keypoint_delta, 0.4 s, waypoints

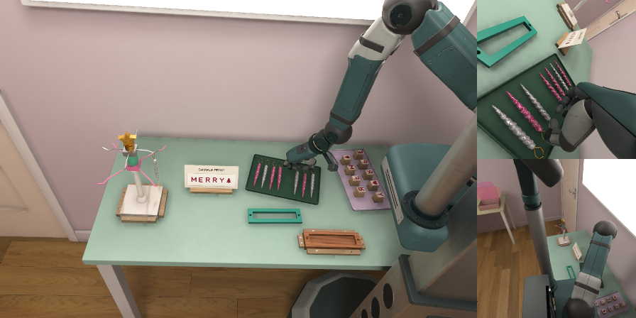R 257 835 765, 25 94 21, -96 21 21, 6, tips 18 31 107, 18 61 108, 6 43 74. Base. Camera 872, 4 72 69, 100 -6 0

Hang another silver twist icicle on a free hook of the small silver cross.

R498530500501500499501500499t501501500i500501500m500500500 B500500500
